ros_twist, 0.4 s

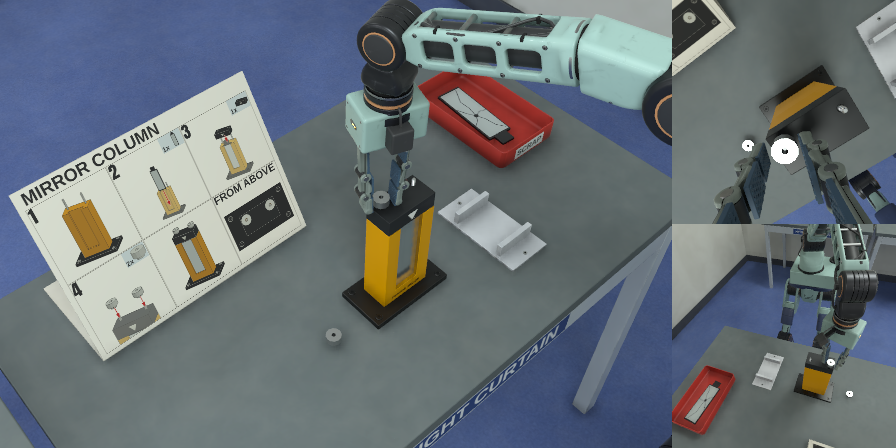R 642 184 248, 1 0 -100, -35 -94 -1, 33. Base. Camera 85 799 1128, 48 -45 -75, -69 -73 0

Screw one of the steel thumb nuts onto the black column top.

twist: {linear: {x: -0.001, y: -0.001, z: -0.001}, angular: {x: -0.02, y: 0.00, z: 2.11}}
gripper: {position: 0.033}
cmd_vel: {linear: {x: 0.000, y: 0.000}, angular: {z: 0.000}}
